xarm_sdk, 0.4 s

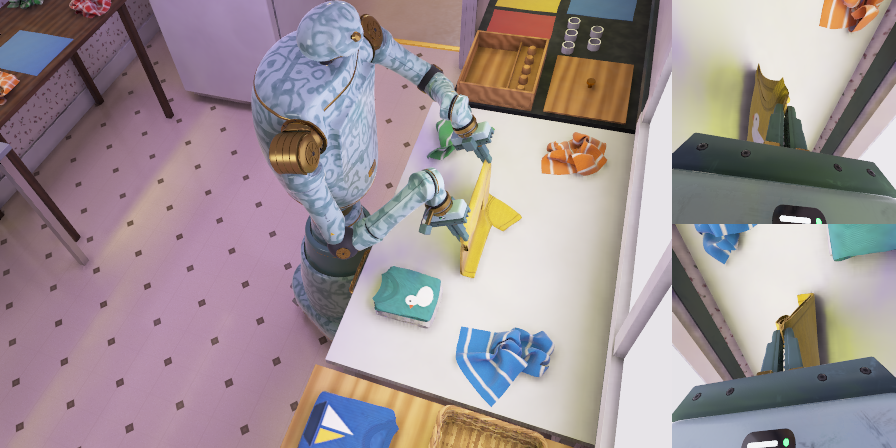R 460 -155 966, 50 0 -87, -87 0 -50, 4. L 459 142 967, 51 0 -86, 86 1 51, 4. Base. Camera 619 -1105 2279, -30 54 -79, 93 36 -11
right.set_servo_cartesian([460.4, -155.2, 965.9, -150.2, -0.2, -90.0])
right.set_gripper_position(32)
left.set_servo_cartesian([459.4, 141.6, 966.9, 149.4, 0.3, 90.5])
left.set_gripper_position(29)
base.move(0.0, 0.0, 0.0)

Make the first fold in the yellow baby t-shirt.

right.set_servo_cartesian([425.9, -155.0, 927.9, -150.2, -0.3, -90.1])
right.set_gripper_position(0)
left.set_servo_cartesian([424.2, 141.2, 929.4, 149.5, 0.3, 90.0])
left.set_gripper_position(0)
base.move(0.2, -0.1, 0.0)
